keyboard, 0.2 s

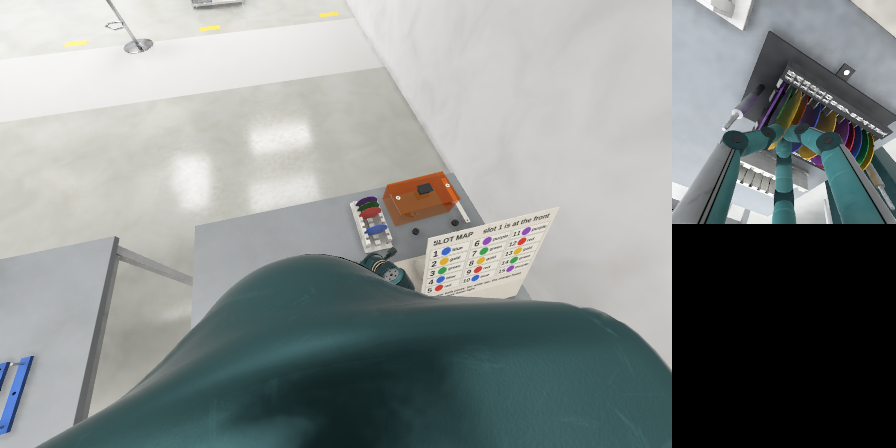R 98 795 189, -18 98 -1, 24 4 -97, 0, tips 0 -10 152, 6 4 151, -6 4 152. Base. Camera 1720, 0 89 46, 100 0 0

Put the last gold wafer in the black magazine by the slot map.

> thumb 0 -7 3 index 8 4 4 middle -8 4 4
